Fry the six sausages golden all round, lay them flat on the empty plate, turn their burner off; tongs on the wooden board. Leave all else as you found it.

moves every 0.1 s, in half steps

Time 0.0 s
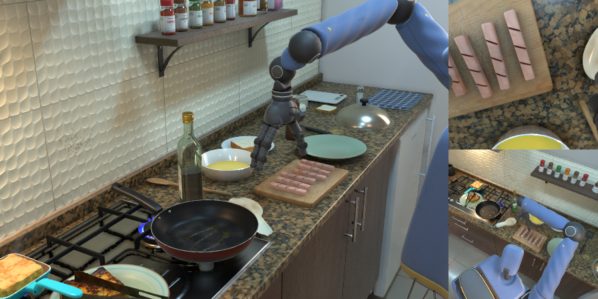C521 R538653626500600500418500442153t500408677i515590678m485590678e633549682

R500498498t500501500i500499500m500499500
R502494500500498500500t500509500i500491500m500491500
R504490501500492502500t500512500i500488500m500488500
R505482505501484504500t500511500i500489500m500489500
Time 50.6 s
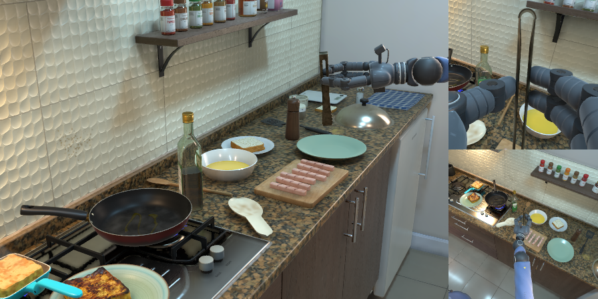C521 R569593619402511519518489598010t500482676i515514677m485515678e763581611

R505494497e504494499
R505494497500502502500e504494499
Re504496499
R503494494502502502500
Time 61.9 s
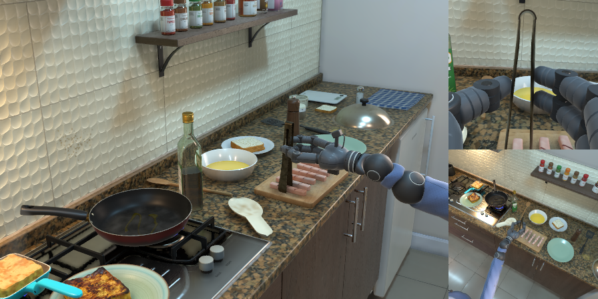C521 R544643619417497556556500583022t500477676i515520678m485522678e715688543

Rt500510497i500494498m500491497
Rt500513495i500491497m500488496
R502494498
Rt500511496i500491497m500490497
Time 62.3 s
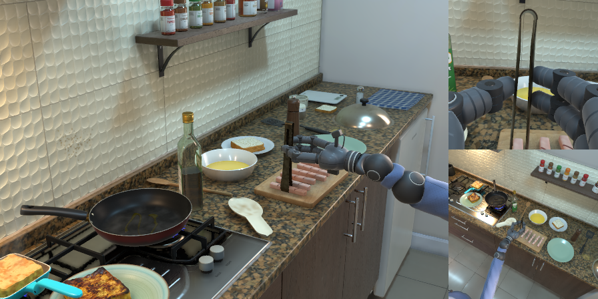C521 R544643619417498556556500583015t500481675i515517677m485519677e715688543

hold
hold
R501488496
R501478496
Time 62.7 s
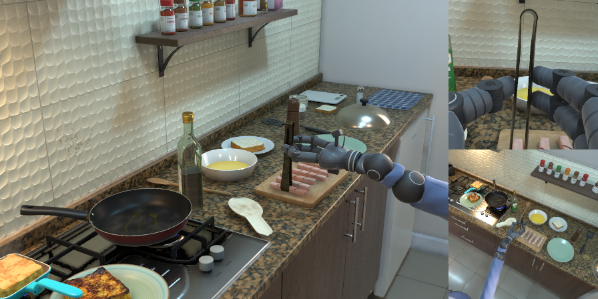C521 R544642619417497556556500583015t500481675i515517677m485518677e715688543

R501462496
R500448498
R500448498e490490525
R502460498
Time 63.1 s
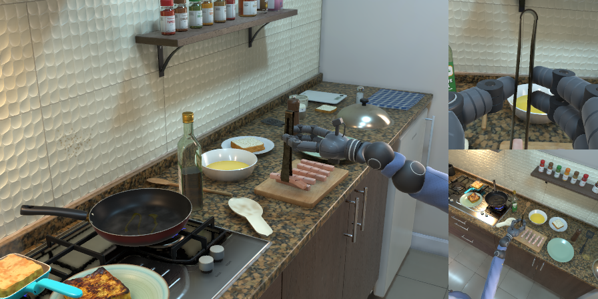C521 R544633619417498556556500583015t500481675i515517677m485518677e713687547

R503476496
hold
hold
R490490486500500500500
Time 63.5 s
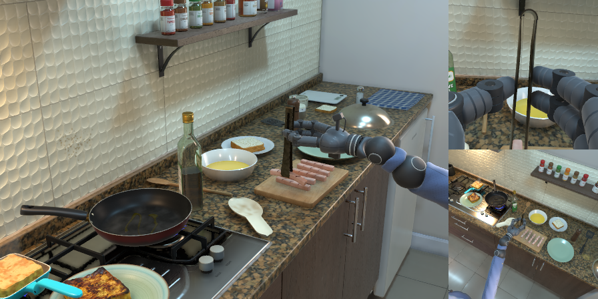C521 R544631619417498556556500583015t500481675i515517677m485518677e712686548

R475482474498498498500
R456472454497498495500
R440462437497498494500e428502496
R429456428497496494500e414500494
